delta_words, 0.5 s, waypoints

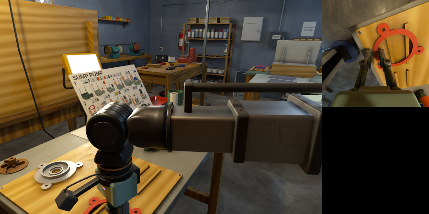R -82 377 334, 0 100 0, -68 0 73, 19. Base. Camera 406, 1 32 95, 100 -2 0

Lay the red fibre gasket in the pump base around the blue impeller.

R down 9 tipaway 0 close 19 B500500500
